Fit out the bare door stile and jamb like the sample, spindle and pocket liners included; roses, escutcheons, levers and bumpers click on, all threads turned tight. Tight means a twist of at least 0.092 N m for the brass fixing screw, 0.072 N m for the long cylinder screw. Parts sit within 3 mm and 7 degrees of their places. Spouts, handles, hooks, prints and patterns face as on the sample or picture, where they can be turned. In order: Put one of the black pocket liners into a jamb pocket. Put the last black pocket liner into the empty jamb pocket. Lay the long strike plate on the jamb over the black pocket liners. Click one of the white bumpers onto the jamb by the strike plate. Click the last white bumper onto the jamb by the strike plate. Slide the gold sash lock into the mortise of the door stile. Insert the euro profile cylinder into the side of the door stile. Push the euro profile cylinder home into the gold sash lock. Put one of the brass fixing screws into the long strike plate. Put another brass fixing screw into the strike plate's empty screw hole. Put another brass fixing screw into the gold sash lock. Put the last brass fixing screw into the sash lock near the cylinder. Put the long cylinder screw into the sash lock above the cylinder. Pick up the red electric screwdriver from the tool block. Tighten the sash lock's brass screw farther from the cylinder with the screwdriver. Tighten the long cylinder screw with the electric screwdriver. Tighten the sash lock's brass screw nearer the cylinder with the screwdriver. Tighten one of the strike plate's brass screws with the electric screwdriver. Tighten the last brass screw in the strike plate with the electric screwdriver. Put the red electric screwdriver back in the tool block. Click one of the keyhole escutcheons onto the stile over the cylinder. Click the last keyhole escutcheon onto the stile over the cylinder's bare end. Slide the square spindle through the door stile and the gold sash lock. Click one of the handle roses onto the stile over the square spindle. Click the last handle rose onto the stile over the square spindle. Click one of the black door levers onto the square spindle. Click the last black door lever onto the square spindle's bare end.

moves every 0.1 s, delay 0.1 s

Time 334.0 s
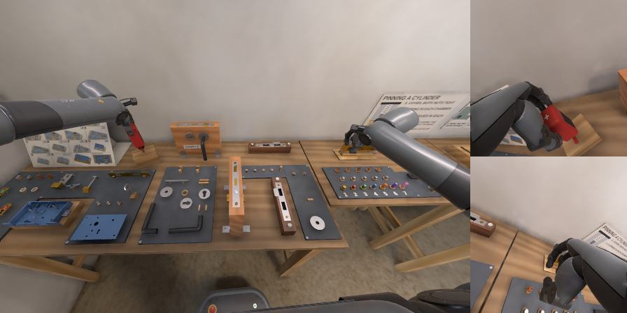C545 R624611375500600499532500595008t518529608i525563609m506544575r487540566e626567262 L386600396500600500547500412056t517490623i527417625m506417625r487460566e395531286

L500482500
L500490500
L500494500
hold
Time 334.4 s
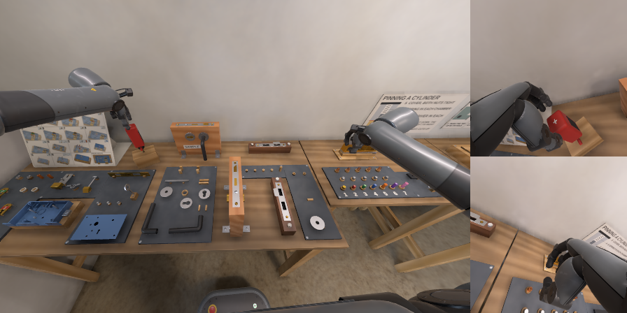C545 R623611375500600499532500595008t518529608i525563609m506544575r487540566e626567262 L385593396500600500547500412056t517490623i527417625m506417625r487460566e395529284

L500499500
hold
hold
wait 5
L501497500
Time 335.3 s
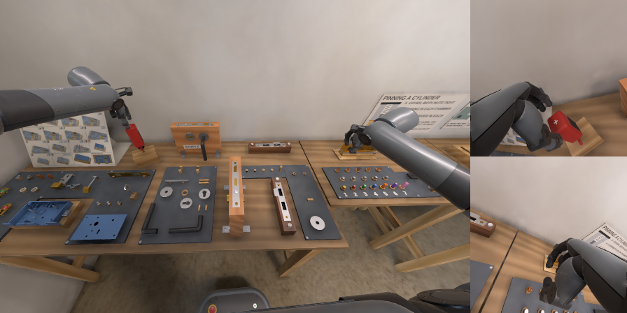C545 R624611375500600499532500595008t518529608i525563609m506544575r487540566e626567262 L386592396500600500547500412056t517490623i527417625m506417625r487460566e395528284

L501493500e502494500
L500490500
L500491500
hold
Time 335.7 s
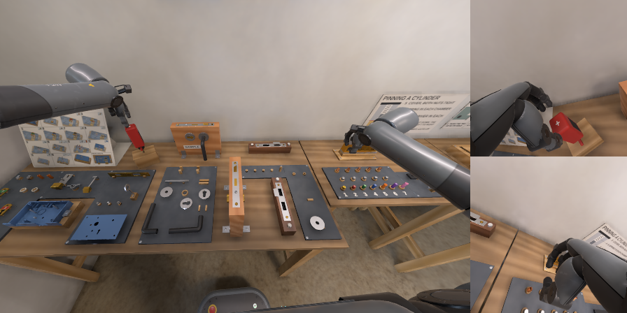C545 R623611375500600499532500595008t518529608i525563609m506544575r487540566e625567262 L386590396500600500547500412056t517490623i527417625m506417625r487460566e396527284

hold
hold
B496500502
B484500507
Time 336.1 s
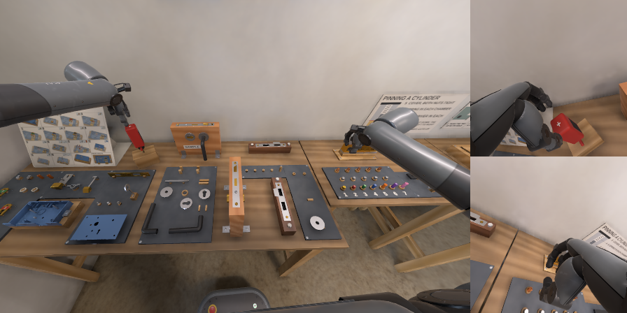C545 R624611375500600499532501595008t518529608i525563609m506544575r487540566e626567262 L386589396500600500547500412056t517490623i527417625m506417625r487460566e396527284

B468500515
B455499525
R499495492 L498493490 B449498532
B450498530
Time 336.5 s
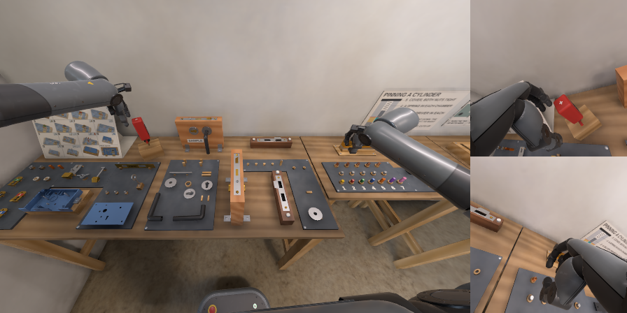C545 R623612374500600499532501595008t518529608i525563609m506544575r487540566e625567259 L386590395499600499547499412056t517490623i527417625m506417625r487460566e395526281

R498497499 L498499498 B459498523
R501503505 B474498515
L504505509 B490499508
R502506506
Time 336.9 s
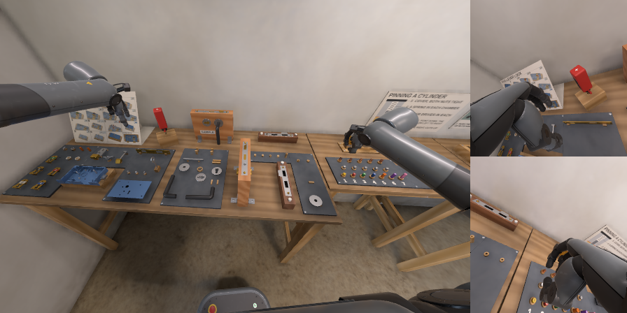C545 R623610376500600500532500595008t518529608i525563609m506544575r487540566e626568264 L385588396500600500547501412056t517490623i527417625m506417625r487460566e396527287

hold
hold
R500497497
hold
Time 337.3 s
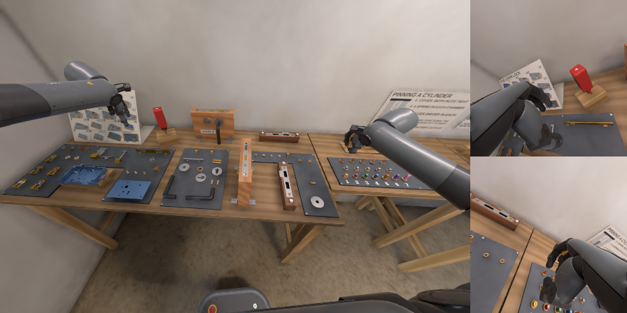C545 R624612375500600499532501595008t518529608i525563609m506544575r487540566e626567261 L386589396500600499547500412056t517490623i527417625m506417625r487460566e396527283

hold
hold
hold
hold
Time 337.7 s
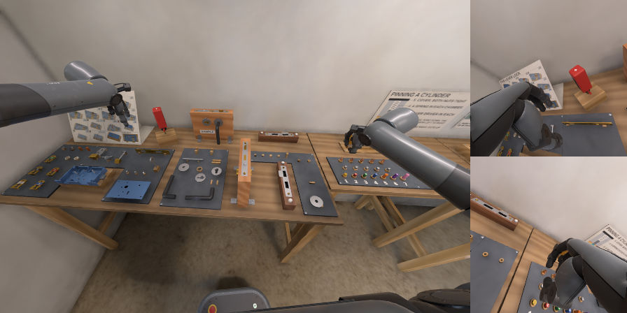C545 R623611375500600499532501595008t518529608i525563609m506544575r487540566e625567261 L386589396500600500547500412056t517490623i527417625m506417625r487460566e395527284

L505502496500502500500t500496500i500504500m500504500 B500500500
L512507494500505500500t500494500i500503500m500503499
L520513492500509500500t501478497i499510499m500510497r500500498
L526517490500512500500t500498500i500502500m500502500r500500501
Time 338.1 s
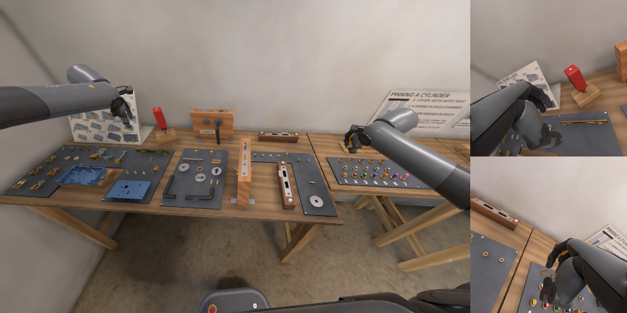C545 R623611375500600499532500595008t518529608i525563609m506544575r487540566e625568262 L389591395499600500542500409049t517486623i527420625m506420624r487460566e395527283

L532521487500515500500t501486498i499509499m500508499r500500499
L536523485500517500500t500509501i500497500m500497501r500500501
L538524484500518500500e495502494
L538524484500518500500e496502496
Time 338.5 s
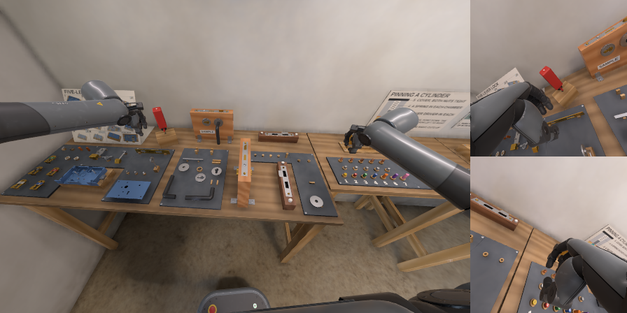C545 R624611375500600499532500595008t518529608i525563609m506544575r487540566e626568262 L403600389499600500520500402036t517478623i526425624m506425624r487460566e391528279

L538524485500518500500m500498501e497504498
L537525485500518500500e498506500
L537525485500517499500e499506501
L538524484500517499500e500507503
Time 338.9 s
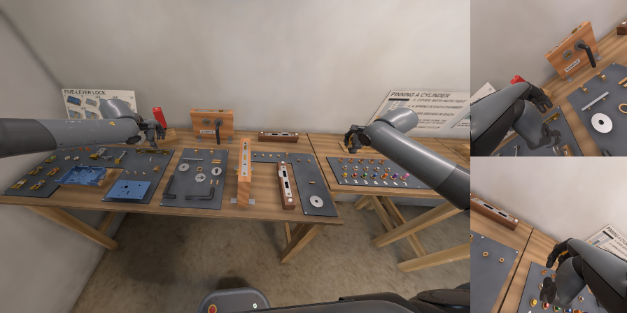C545 R623611375500600499532501595008t518529608i525563609m506544575r487540566e625568262 L419611382498600501494501400047t517485623i526422624m506421625r487460566e390529278

L538524484500518500500e502506505
L538525484500518500500
L538524485500518500500
L537524485500517500500
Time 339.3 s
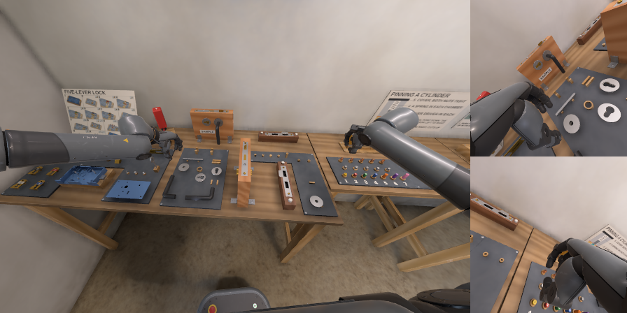C545 R623611375500600499532500595008t518529608i525563609m506544575r487540566e625567262 L434620377499600501471501404047t517485623i526422624m506421625r487460566e391532281

L537525485500517500500
L537524485500517500500
L533521486500516500500
L528518488500513500500
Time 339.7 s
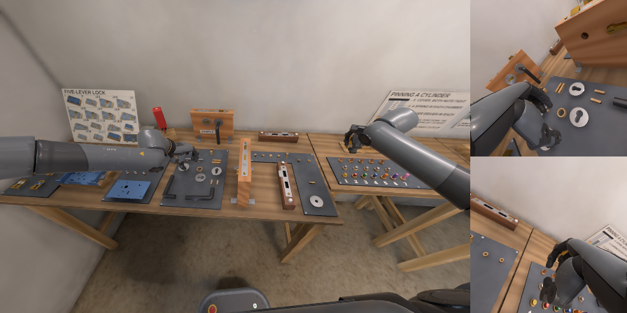C545 R623611375500600499532500595008t518529608i525563609m506544575r487540566e626567262 L452631370498600501445500416047t517485623i526422624m506421625r487460566e393537285

L519512492500509499500
L512507495500506499500e506500506
L505504497e504499504
L503502499500501500500
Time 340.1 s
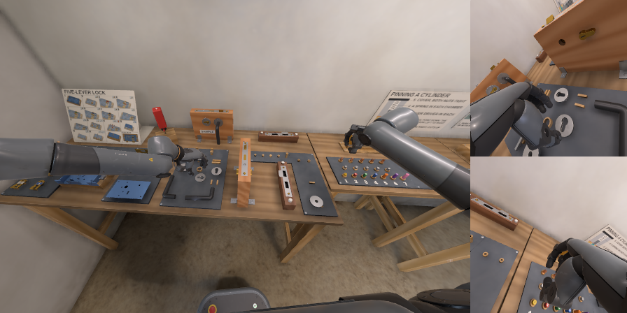C545 R623611375500600499532500595008t518529608i525563609m506544575r487540566e625567262 L459636366499600502435501424047t517485623i526422624m506421625r487460566e396539289

hold
hold
L500499500
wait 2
L500500500
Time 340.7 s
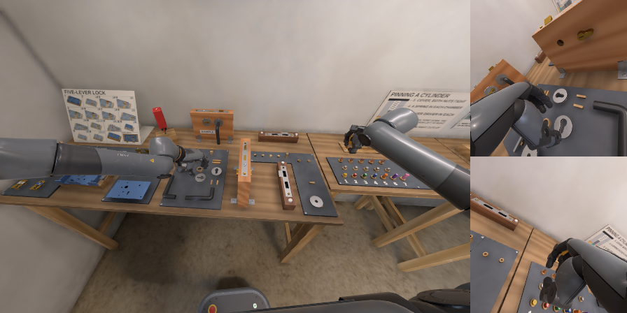C545 R623612375500600499532500595008t518529608i525563609m506544575r487540566e625568262 L460637366499600502435501424047t517485623i526422624m506421625r487460566e397539289

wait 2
L500506500500503500500
L499513500499505500500
L499519500499506499500
L500521500499506499500
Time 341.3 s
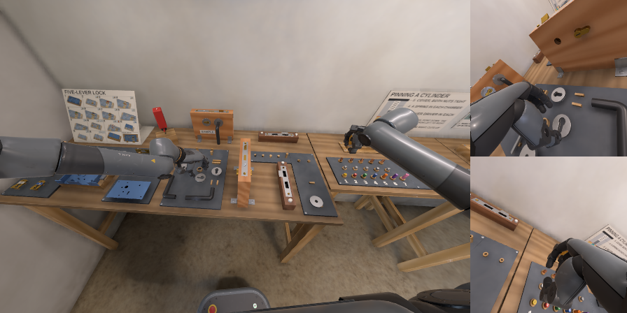C545 R623611375500600499532500595008t518529608i525563609m506544575r487540566e626568262 L460639366499600501432500427047t517485623i526422624m506421625r487460566e399539291

L500518500499504500500
L500511500500502500500
L499507499
hold
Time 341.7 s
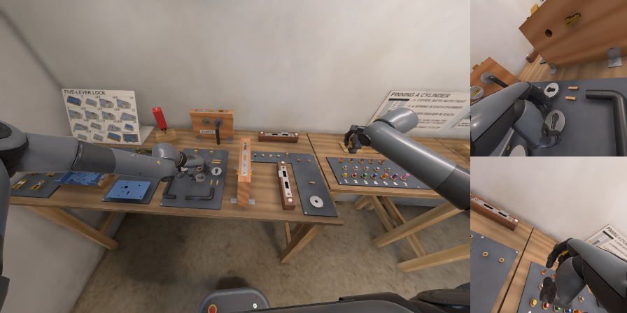C545 R623612375500600499532501595008t518529608i525563609m506544575r487540566e625568262 L459647366500600500428500431047t517485623i526422624m506421625r487460566e403540295

L500501500
L500501500
hold
hold
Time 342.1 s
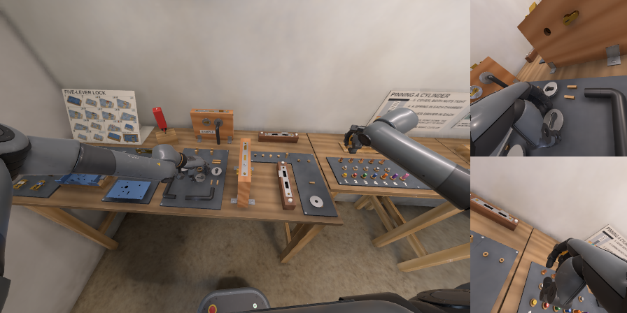C545 R624611375500600499532500595008t518529608i525563609m506544575r487540566e626568262 L460648366500600500428500431047t517485623i526422624m506421625r487460566e403541295

Lt500494500i500504500m500505499
hold
Li500504500m500505500
Lt500496500i500504500m500504500
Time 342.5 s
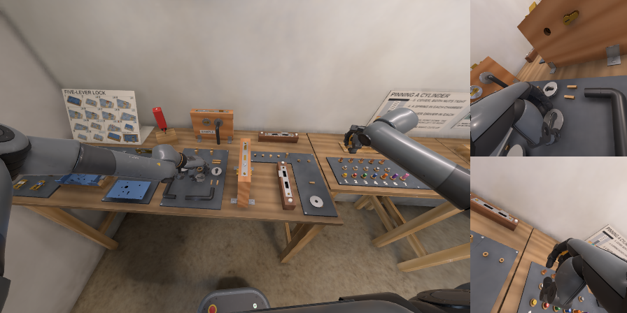C545 R624611375500600499532500595008t518529608i525563609m506544575r487540566e626568262 L460648366500600500428500431038t517480623i526425624m506426624r487460566e403541295

Lt500497500i500504500m500504500
Lt500497500i500504500m500505500
Lt500496500i500503500m500499500
Li500503500m500498500
Lt500501500i500503501
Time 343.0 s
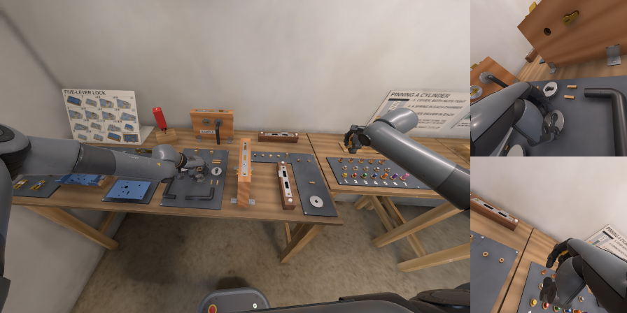C545 R623612375500600499532500595008t518529608i525563609m506544575r487540566e625568262 L460648366500600500428500431031t517476624i526430624m506428625r487460566e403541295

Li500501500
Lt500495499m500503500
Lt501487498i500504499m500507499r500500497
Lt501483496i500506499m500508498
Lr500500497
Lt501489497i500504499m500506498r500500497
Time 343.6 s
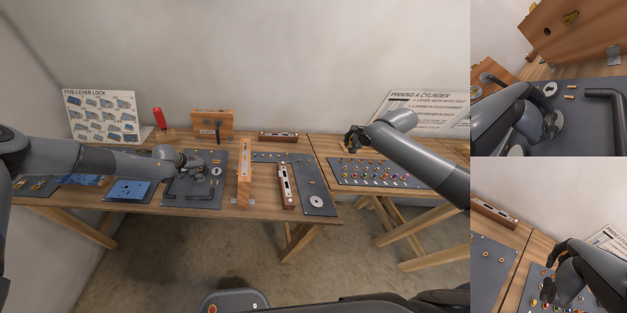C545 R623612375500600499532500595008t518529608i525563609m506544575r487540566e625568262 L460648366500600500428500431029t517475624i526431625m506428625r487460564e403541295

Lr500500497
Lr500500497
Lr500500497
hold
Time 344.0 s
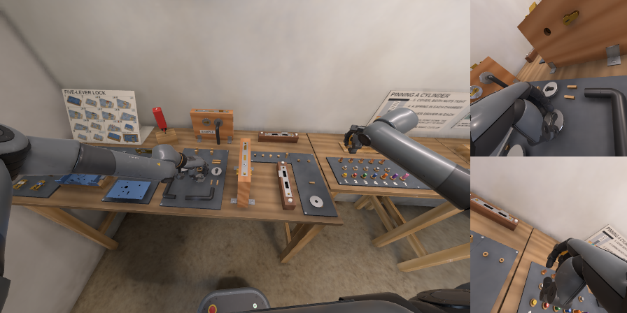C545 R623612375500600499532500595008t518529608i525563609m506544575r487540566e625568262 L460648366500600500428500431029t517475623i526431625m506428625r487460561e403541295

Lr500499497
hold
hold
L500500500t501490498m500505498
